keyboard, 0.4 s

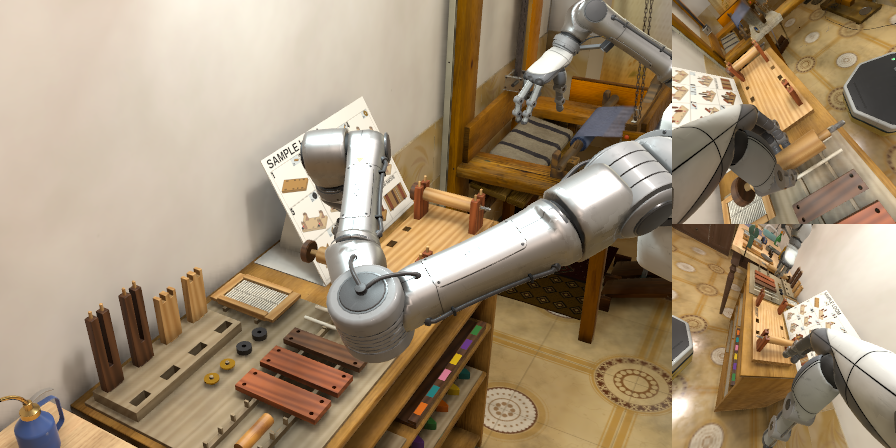R 469 675 1649, 0 100 0, -88 0 -47, 104, tips 9 -10 133, 26 112 135, 6 113 135, -10 43 72. L 6 750 1145, -16 95 -28, -50 -32 -80, 26, tips 15 -30 134, 25 -72 135, 7 -72 135, -12 -47 60. Base. Camera 1678, -1 51 86, 100 2 0

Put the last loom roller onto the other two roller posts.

L> d51 w81 x15
